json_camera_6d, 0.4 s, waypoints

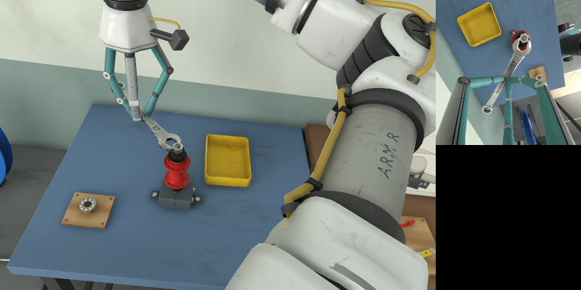R -145 -56 577, -10 69 72, -78 39 -48, 4, tips 0 -18 197, 4 2 198, -3 2 198. Camera 554, 11 -69 -71
{"arm": {"position": [-0.145, -0.056, 0.577], "rotation": [0.614, 0.611, -0.500, -0.783, 0.392, -0.483], "gripper": 0.004, "thumb": [0.000, -0.018, 0.197], "index": [0.004, 0.002, 0.198], "middle": [-0.003, 0.002, 0.198]}}

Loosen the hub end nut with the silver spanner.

{"arm": {"position": [-0.140, -0.049, 0.571], "rotation": [0.649, 0.593, -0.477, -0.754, 0.418, -0.506], "gripper": 0.045, "thumb": [0.000, 0.009, 0.187], "index": [-0.033, -0.019, 0.175], "middle": [0.034, -0.019, 0.174]}}
